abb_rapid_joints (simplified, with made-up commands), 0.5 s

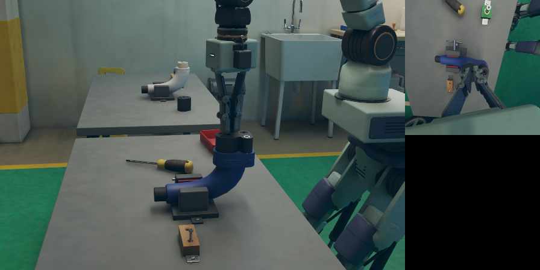R joints -19 24 11 103 -5 53 -80, 454 217 192, 0 0 -100, -93 -37 0, 8. Torso joints 345. Base. Camera 662 1175 476, -15 -94 -30, -99 15 2
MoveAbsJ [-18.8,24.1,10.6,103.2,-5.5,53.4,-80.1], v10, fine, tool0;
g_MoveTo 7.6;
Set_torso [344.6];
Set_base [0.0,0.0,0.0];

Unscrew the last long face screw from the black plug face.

MoveAbsJ [-7.5,25.8,25.0,103.0,-13.1,54.5,-138.9], v150, fine, tool0;
g_MoveTo 0.0;
Set_base [0.2,0.0,0.0];
